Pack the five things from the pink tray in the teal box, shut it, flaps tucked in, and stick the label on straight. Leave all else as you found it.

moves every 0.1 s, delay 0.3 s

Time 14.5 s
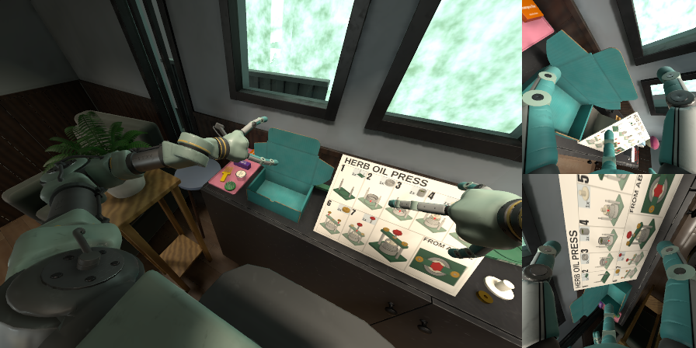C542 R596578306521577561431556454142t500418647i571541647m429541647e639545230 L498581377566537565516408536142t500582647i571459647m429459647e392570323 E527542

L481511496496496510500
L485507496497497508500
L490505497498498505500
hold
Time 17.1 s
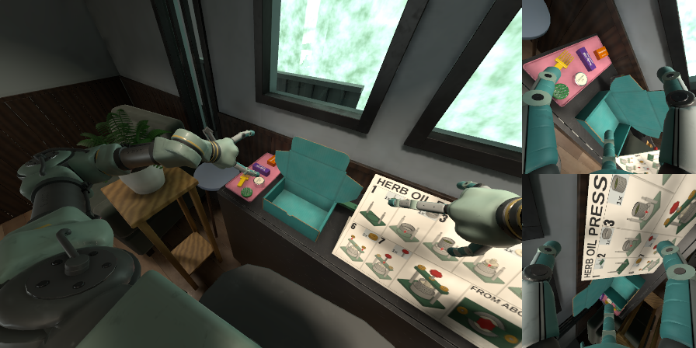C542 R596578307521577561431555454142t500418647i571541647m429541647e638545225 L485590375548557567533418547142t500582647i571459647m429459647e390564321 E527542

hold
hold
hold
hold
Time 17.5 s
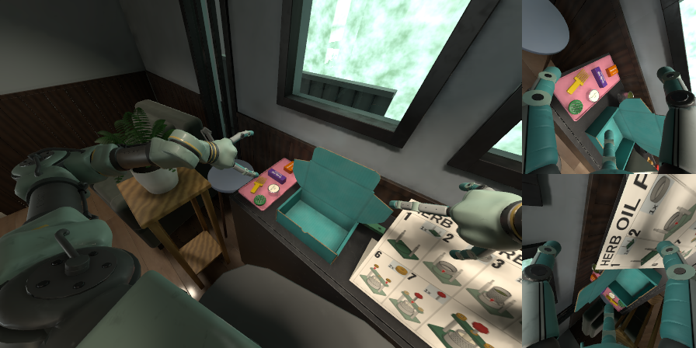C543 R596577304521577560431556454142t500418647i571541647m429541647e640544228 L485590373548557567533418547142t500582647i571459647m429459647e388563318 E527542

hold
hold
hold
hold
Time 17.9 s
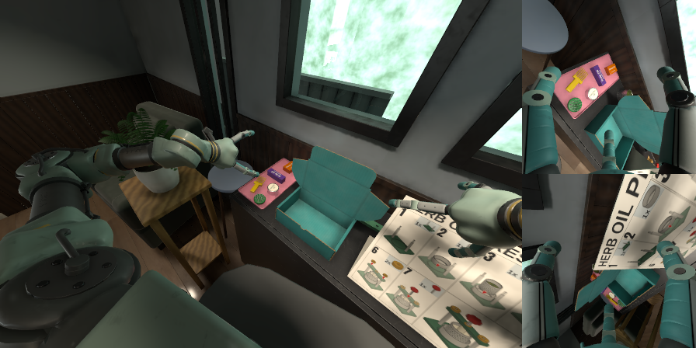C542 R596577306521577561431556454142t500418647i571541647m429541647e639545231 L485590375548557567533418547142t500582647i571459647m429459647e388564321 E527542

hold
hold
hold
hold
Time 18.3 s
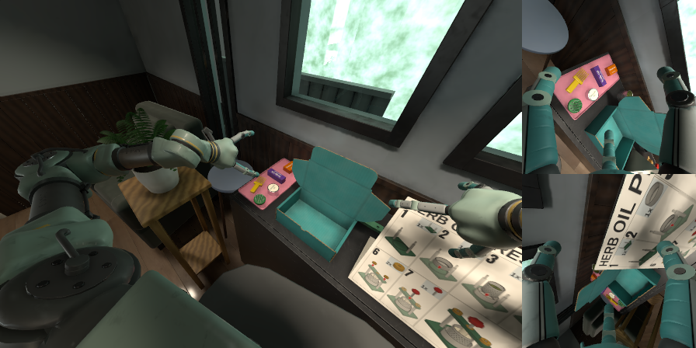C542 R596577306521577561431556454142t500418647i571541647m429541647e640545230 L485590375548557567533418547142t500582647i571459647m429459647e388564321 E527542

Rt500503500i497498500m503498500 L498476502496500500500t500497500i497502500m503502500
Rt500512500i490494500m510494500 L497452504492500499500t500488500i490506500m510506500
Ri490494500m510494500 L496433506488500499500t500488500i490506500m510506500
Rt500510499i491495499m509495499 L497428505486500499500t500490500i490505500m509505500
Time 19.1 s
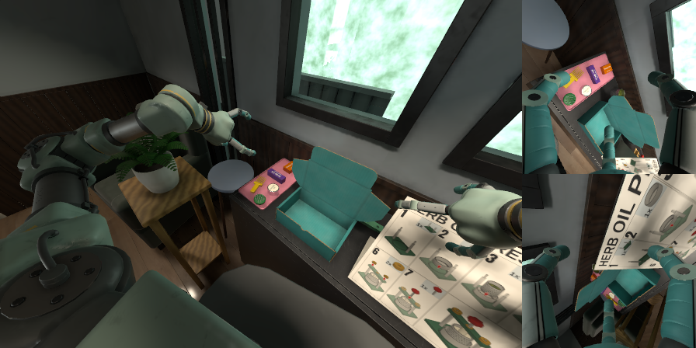C542 R596577306521577561431556454120t500431647i559534647m441534647e640545230 L484570377548565559532425557121t500568647i559466647m441466647e391558324 E527542

Rt500507500i490494500m510494500 L517439521492501500500t500493500i491505500m509505500
Rt500508500i490494500m510494500 L529452530496501501500t500492500i496502500m504502500
Rt500508500i496498500m504498500 L541473537502501502500t500492500i496502500m504502500
Rt500509500i496498500m504498500 L548492541507500503500t500492500
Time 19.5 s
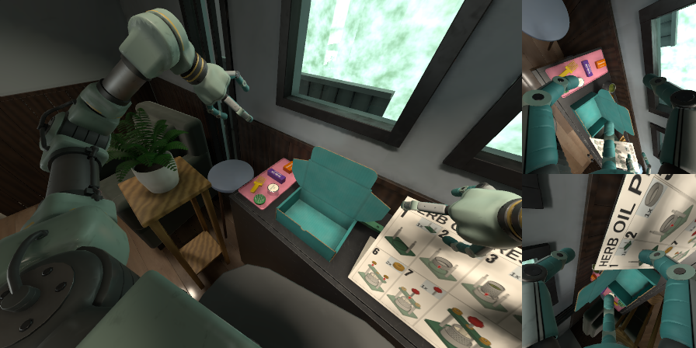C542 R596577306521577561431556454098t500439647i547527647m453527647e640545230 L484547381549572549531433568099t500561647i548473647m452472647e401548332 E527542

Rt500509500 L551510541510500504500t500497500i490506499m510506499
Rt500499500 L550521540512500504500t500501500i499500500m501501500
Rt500505499i489494498m511494498 L548531537512501503500t500496499i496502499m504503499
Rt500503500i499499500m501499500 L546538535511501503500t500498499i504498500m496498500
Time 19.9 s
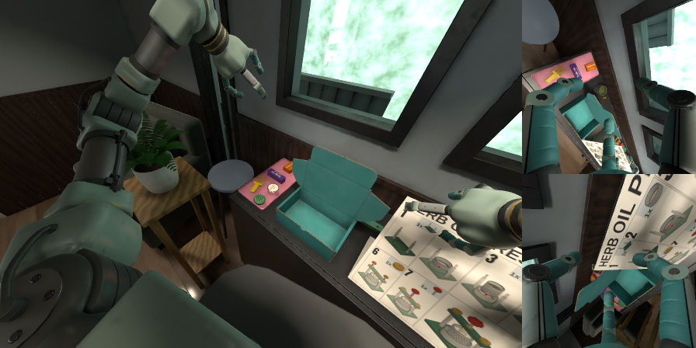C542 R596577306521577561431556454080t500449647i540523647m460523647e639545230 L497538393548573549534433566085t500552647i543475647m456475647e418541342 E527542

Rt500507499i494496499m506496499 L542545532509501502500t500498500
Rt500502501i504502501m495502501 L538550528507500502500
Rt500501500 L533555524505500502500m499499500
L528558520504500502500
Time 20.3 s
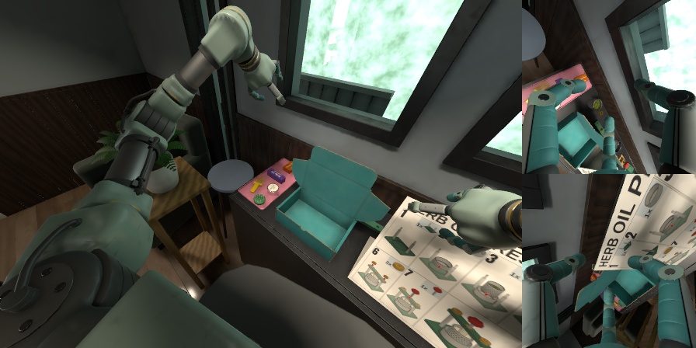C542 R596577306521577561431556454068t500454646i535520646m465520646e639545230 L513549406545569557537427558079t500549646i540477646m459477646e433548347 E527542

L523562516502500502500
Ri501501500 L519564513500500501500
L517565511499500501500
L516566510498500501500
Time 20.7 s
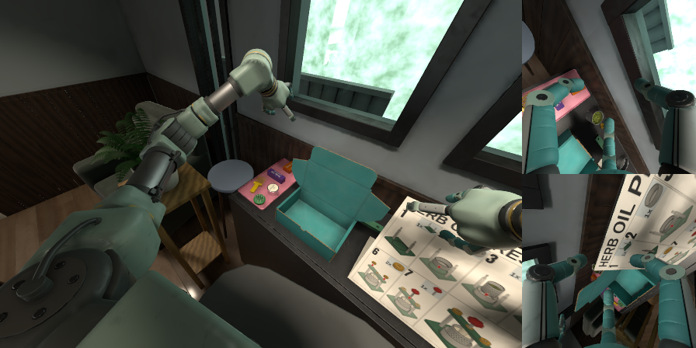C542 R596577306521577561431556454072t500456646i537522647m462522647e639545230 L524567415543567561539425554083t500550647i543476646m457475646e443559349 E527542

L516566509498500501500
L515566509498500501500
L515566509498500501500
L515566509498500501500
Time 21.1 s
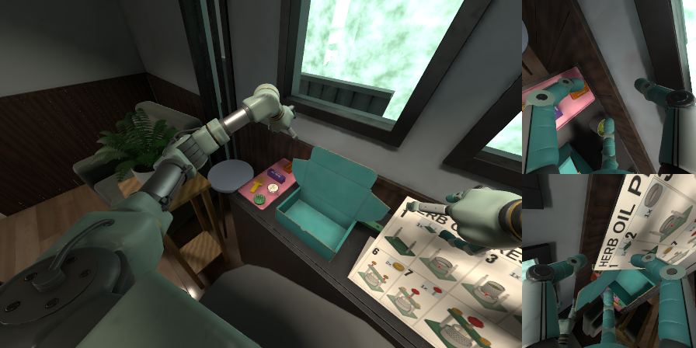C542 R596577306521577561431556454072t500456646i538522647m461522647e639545230 L530589419542568560541427555083t500550647i543476646m457475646e448570348 E527542

L515566509498500501500
L514562508498500501500
L510544505
hold
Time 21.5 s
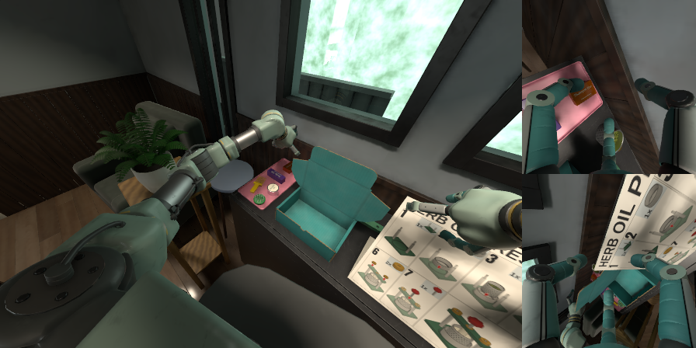C542 R596577306521577561431556454073t500456646i538522647m461522647e639545230 L535612423542571557542429557083t500550647i543476646m457475646e455579346 E527542

L501506500
hold
hold
hold
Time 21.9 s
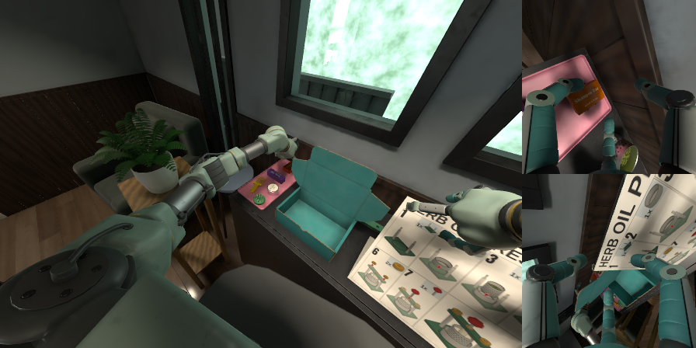C542 R595577306521577561431555454073t500456646i538522647m461522647e639545230 L539626425541572556542430558083t500550647i543476646m457475646e462585343 E527542

hold
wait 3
L501509501
L502520504500500501500
L504529505
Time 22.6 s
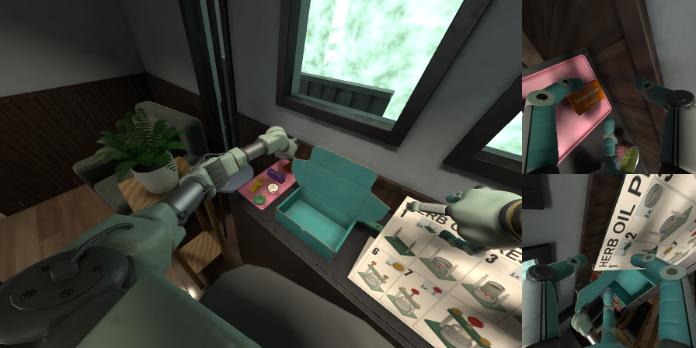C542 R596577306521577561431556454073t500456646i538522647m461522647e639545230 L539626425541572556542430558083t500550647i543476646m457475646e462585343 E527542

L504529505
L502526503500499500500
L500522501
R498498499 L499514499
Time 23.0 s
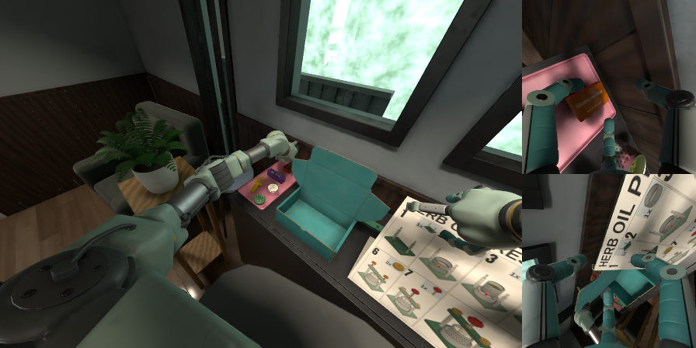C542 R596577306521577561431556454073t500456646i538522647m461522647e639545230 L540633427541572556543431558083t500550647i543476646m457475646e466586343 E527542

hold
hold
L499499498
hold
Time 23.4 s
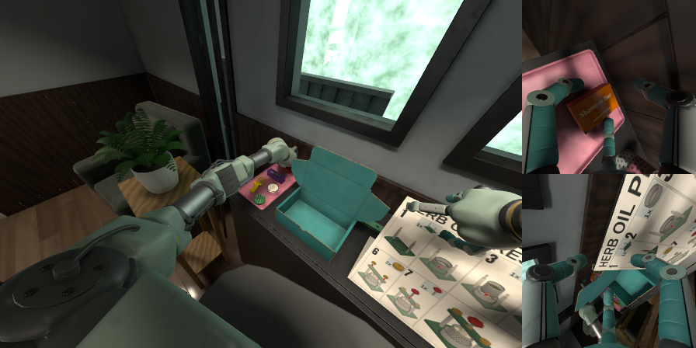C542 R595577306521577561431556454073t500456646i538522647m461522647e639545230 L540640428540572556542431559083t500550647i543476646m457475646e471588341 E527542

hold
L499499498t500492500i493504500m507504500
L498499497t500488500i489506500m510506500
Lt500488500m510506500
L498499497t500488500i489506500m510506500
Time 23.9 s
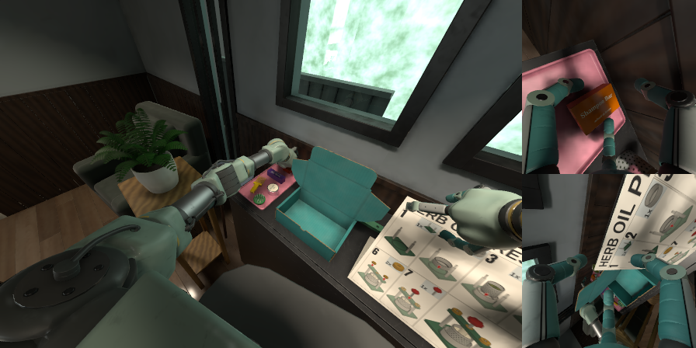C542 R595577306521577561431556454073t500456646i538522647m461522647e639545230 L540641428540572556542431559083t500550647i543476646m458475646e471588341 E527542

L498500497t500489500i490506500m510506500
L498500497t500496499i496502499m504502499
L498500497t500496498i493504497m507504497
L498499497t500495497i489505496m511505496
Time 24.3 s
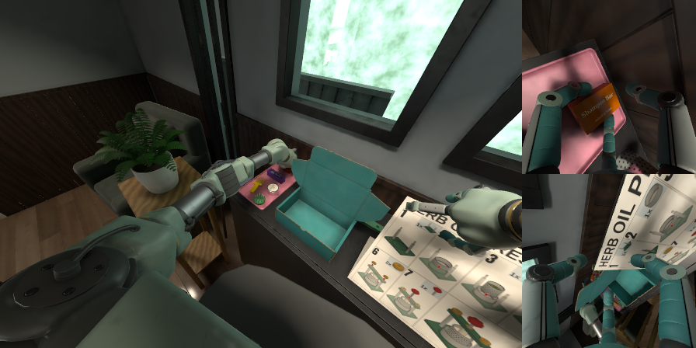C542 R595577306521577561431556454073t500456646i538522647m461522647e639545230 L540641427540572556542431559054t500534647i531483647m469482647e471588341 E527542

L498499497
L498499497
Lt500499500
hold
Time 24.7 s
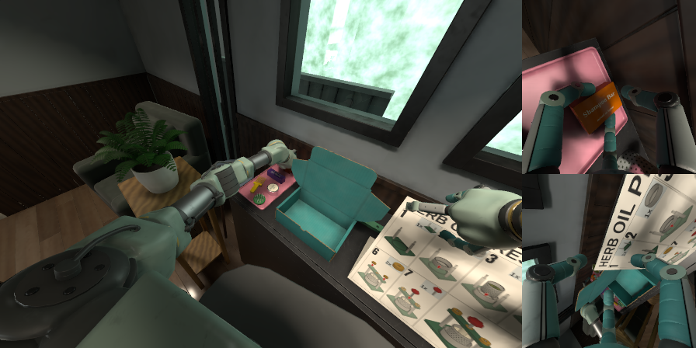C542 R595577306521577561431556454073t500456646i538522647m461522647e639545230 L540642427540572556542431559046t500528645i529486646m470486646e470589341 E527542

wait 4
L498497498
L498497497
L497497497
hold
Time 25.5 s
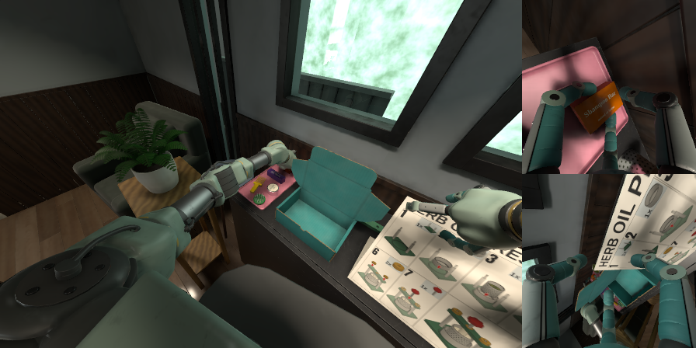C542 R595577306521577561431556454073t500456646i538522647m461522647e639545230 L540642427540572556542431559044t500526644i529487646m470487646e470589341 E527542

hold
hold
hold
Rt500508500i493495500m508496500 L500485498
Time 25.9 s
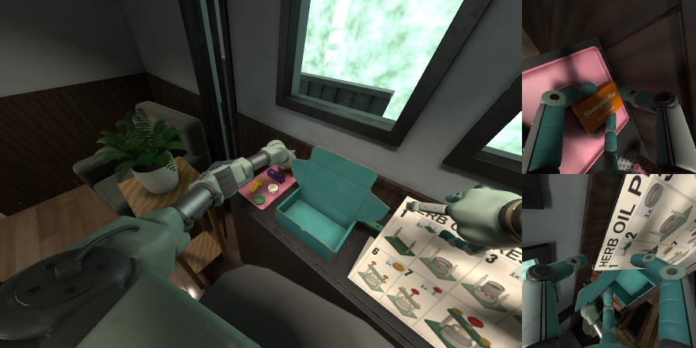C542 R595577306521577561431556454073t500456646i538522647m461522647e639545230 L539642427540572556542431559044t500526644i529487646m470487646e469590341 E527542

Rt500512500i489494500m511494500 L500471497500501500500
Rt500512500i489494500m511494500 L501454491
Rt500512500i489494499m511494499 L503446483
Rt500506500i495497499m505497499 L505441476501501500500
Rt500507498i490494497m510494497 L507438471501502500500
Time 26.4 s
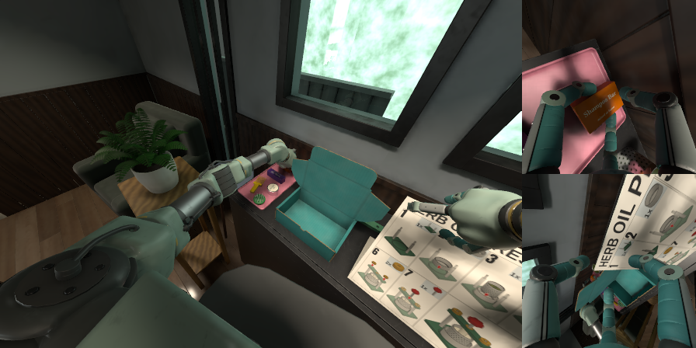C542 R595577306521577561431555454061t500462647i533519647m467519647e639545230 L539638426540572556542431559044t500526644i529487646m470487646e468589341 E527542

R499499499t500503500i498498500m503499500 L508436469501502501500
Rt500504501i497498501m503498501 L508436468
Rt500504499i496497499m505498499 L508435468500502501500
Rt500514494i482490491m518490491 L508435468500502501500
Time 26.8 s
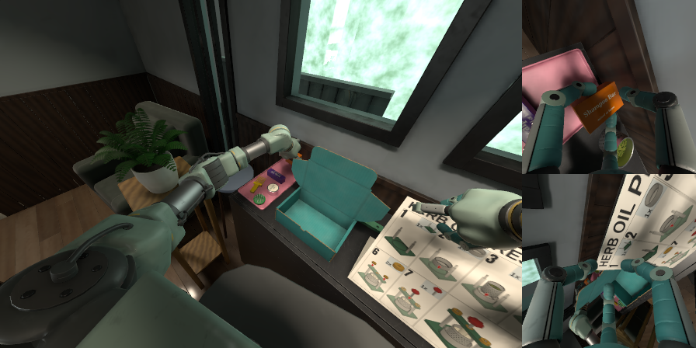C542 R595577306521577561431556454038t500473646i523514646m476513646e639545230 L541620420541572556543430557044t500526644i529487646m470487646e461584344 E527542

Rt500504499i496498499m504498499 L508435467
Rt500497502i504503502m496502502 L508435467501502501500
Rm490505505 L507436466500502501500
Rt500495502 L506438465500503501500
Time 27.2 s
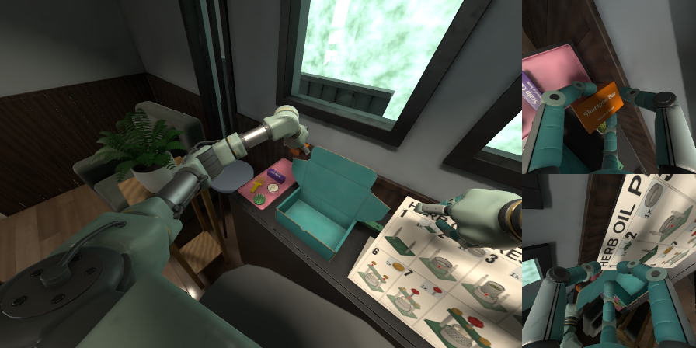C542 R595577306521577561431556454021t500480644i516509644m485509644e639545230 L544599410541572556545430556044t500526644i529487646m470487646e459576347 E527542

Ri503501501 L501442460498504500500
L496447454496506499500
L487457447493508498500
L481466442490511497500
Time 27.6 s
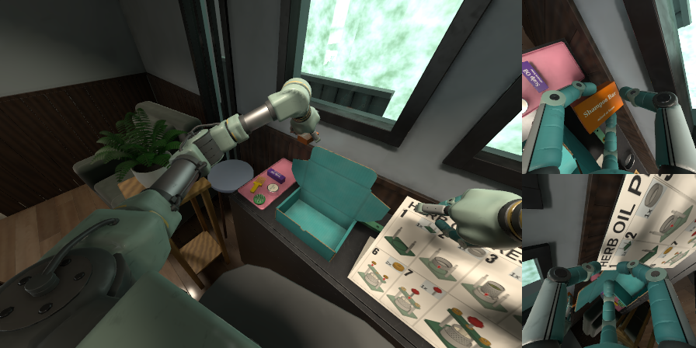C542 R595577306521577561431556454028t500478646i519511646m481511646e639545230 L547579399542572555547431555044t500526644i529487646m470487646e460564349 E527542

L475479439488513496500
L474491437487514495500
L479506437489515495500
L488520439491516496500e478523497
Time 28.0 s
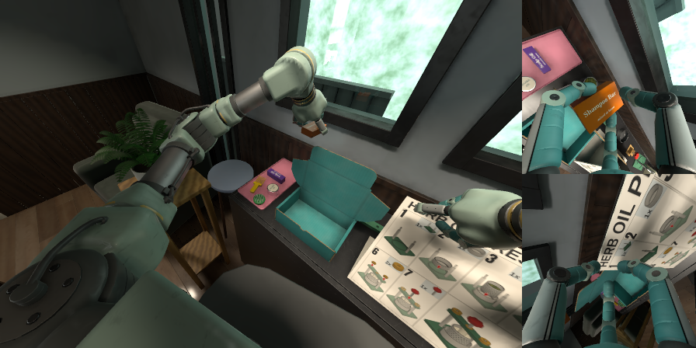C542 R595577306521577561431555454030t500477647i520511646m480511646e639545230 L545564383548574547550433555044t500526644i529487646m470487646e455554350 E527542

L501535447495516498500e494537497
L513545457499514499500e505544497
L522554466503513499500
L527556473505511499500
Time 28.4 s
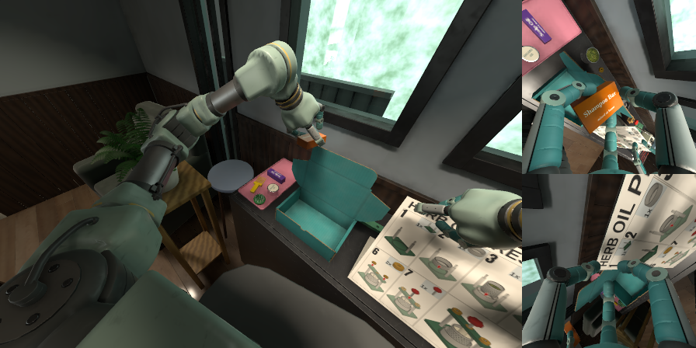C542 R596578306521577561431556454030t500477647i520511646m480511646e639545230 L539564362558576530555437554044t500526644i529487646m470487646e445555349 E527542

L530556476506510500500
L530557477507510500500
L530557478507510500500
L530558478507510500500e523555479
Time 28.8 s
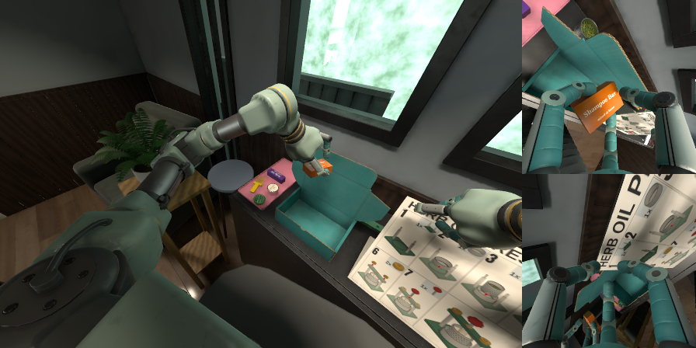C542 R596577306521577561431555454030t500477647i520511646m480511646e639545230 L545580349563575521562435544044t500526644i529487646m470487646e447570348 E527542

L530557478507509500500
L529557479507509500500
L523556483506507499500
L515552488504505499500
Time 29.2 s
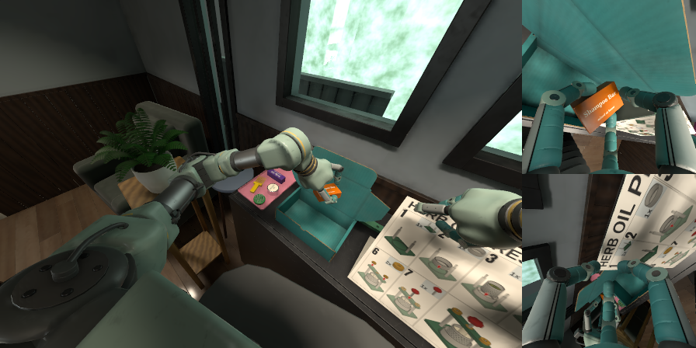C542 R595577306521577561431556454030t500477647i520511646m480511646e639545230 L555600342565574520567433532044t500526644i529487646m471487646e455586343 E527542

L507537493
hold
hold
hold
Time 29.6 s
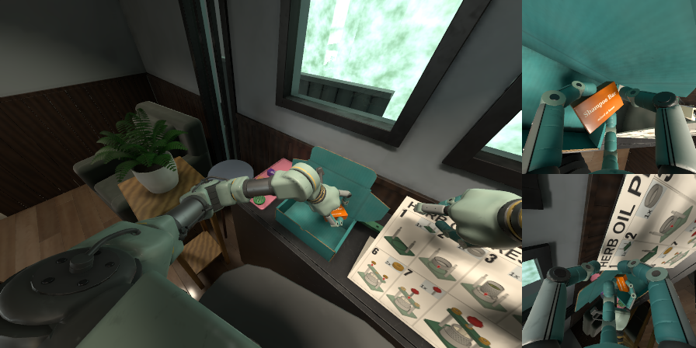C542 R595578306521577561431556454030t500477647i520511646m480511646e639545230 L564619337566572519569431521044t500526644i529487646m470487646e460602335 E527542

hold
hold
hold
hold
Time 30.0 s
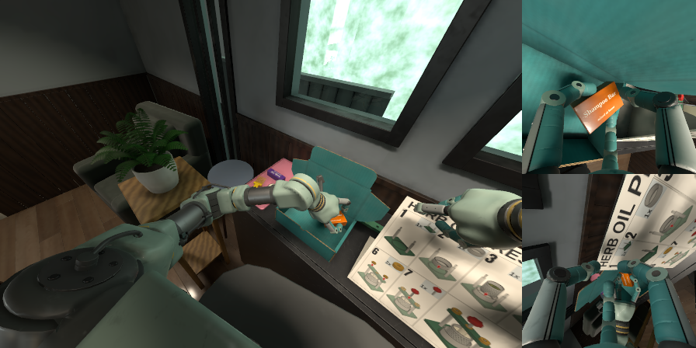C542 R595578306521577561431556454030t500477647i520511646m480511646e639545230 L565624336567572519569431520044t500526644i529487646m470487646e459605333 E527542

R498498499 L499498501
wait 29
L499510499e500509494
L500520499501501500500e498514490
L500529499e497518487
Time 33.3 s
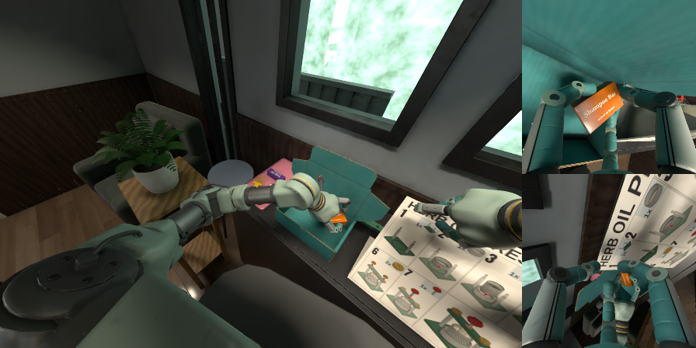C542 R595577306521577561431556454030t500477647i520511646m480511646e639545230 L565624336567572519569431520044t500526644i529487646m470487646e459605333 E527542

L501530499500502500500e496516487
L500529499
L500526499500501500500
L499523499
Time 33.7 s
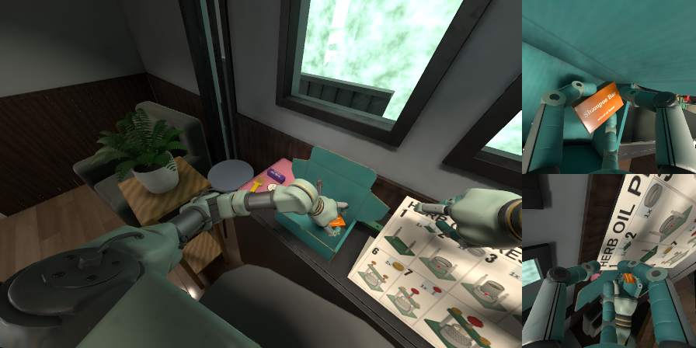C542 R595577306521577561431556454030t500477647i520511646m480511646e639545230 L565631336567572519569431519044t500526644i529487646m471487646e459608331 E527542

L499519499
L499512499
hold
hold
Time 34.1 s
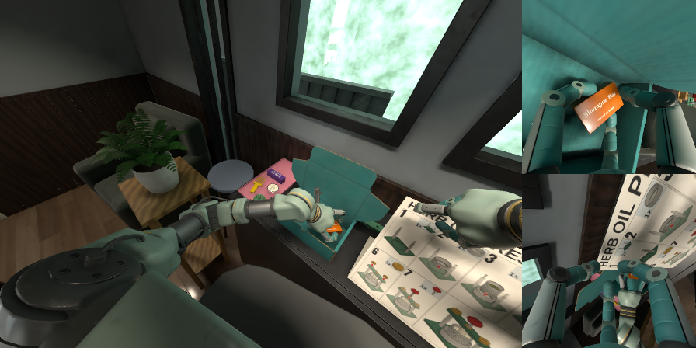C542 R595578306521577561431556454030t500477647i520511646m480511646e639545230 L565640336567572517570431518044t500526644i529487646m470487646e457613327 E527542

hold
hold
Li491501498m509502498
L499498500t500507501i497498499m503498499
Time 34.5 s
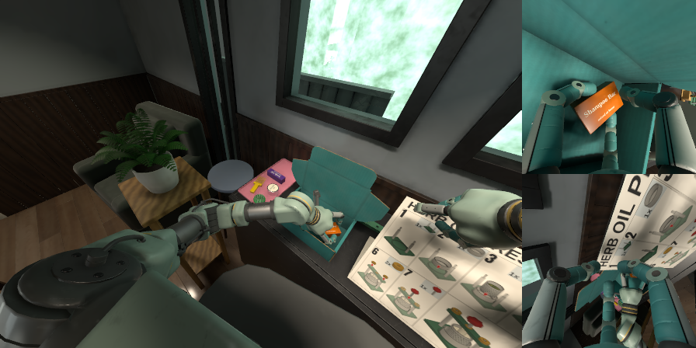C542 R595578306521577561431556454030t500477647i520511646m480511646e639545230 L565642336567572518570431518044t500526644i529487646m470487646e457614326 E527542

L500497500t500518503i508492501m493492501
L500496500t500523502i515488501m486488501
L500492500t500518501i515489501m486489501
L500487499i510493500m491494500
L500475499i504497500
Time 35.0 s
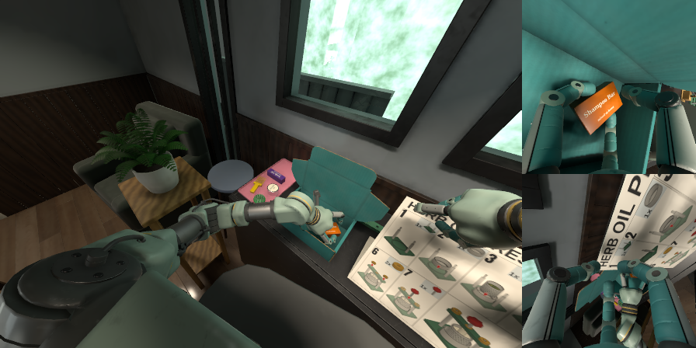C542 R595578306521577561431556454030t500477647i520511646m480511646e639545230 L566642336567572518570431518051t500533646i530485646m469485646e457614326 E527542

L499464499
L496451500500499500500e508478518
L492443502500495500500e507474520
L479449505499486500500e501477517
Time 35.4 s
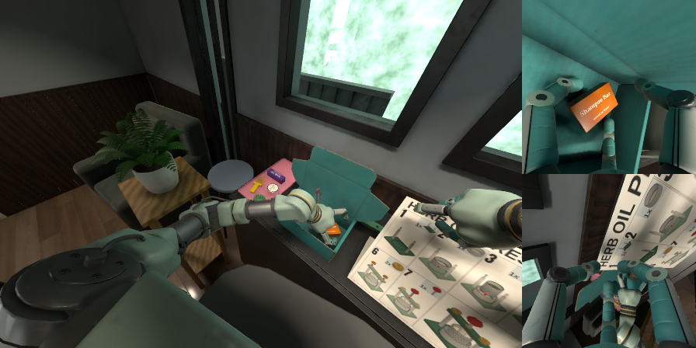C542 R595578306521577561431556454030t500477647i520511646m480511646e639545230 L566639336567572518570431518085t500550647i544475647m456475647e458612328 E527542

L465460509499477501500e493482513
L455475512498470501500e487489508
L451483513498467501500e487493505
L449488514498466501500e488493505
